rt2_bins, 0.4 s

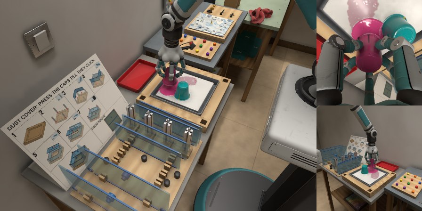R 585 -105 117, 0 0 -100, 8 100 0, 46, tips 0 -33 146, 31 -10 146, 18 25 146, -17 24 146, -30 -10 146. Base. Camera 239 626 777, 33 -59 -73, -87 -49 0

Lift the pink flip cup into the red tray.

0 132 128 127 128 128 128 204 128 128 128 128 128 128 128 128 128 128 128 128 128 128 128 128 128 128
